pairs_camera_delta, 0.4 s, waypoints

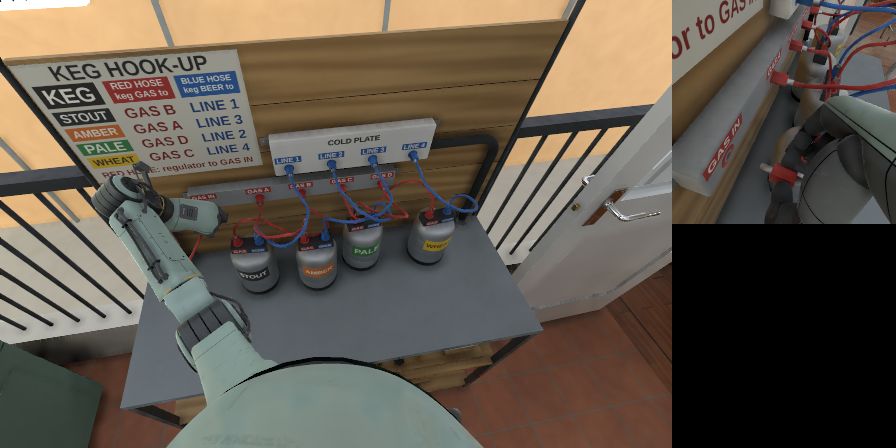R -355 1 879, -21 31 93, 98 1 21, 6, tips 22 37 129, 25 70 130, 8 54 75, -13 52 67. Base. Camera 946, 0 -63 -78

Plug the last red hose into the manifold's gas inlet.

position x=-7 y=-27 z=+22 rotation rx=+2.1 ry=-3.2 rz=-3.3 grip=-6 thumb thumb_x=+2 thumb_y=+9 thumb_z=-5 index index_x=+1 index_y=-8 index_z=-4 middle middle_x=+0 middle_y=+0 middle_z=+1 ring ring_x=+0 ring_y=+0 ring_z=+0 | base forward=+0 left=+0 turn_left=+0.0
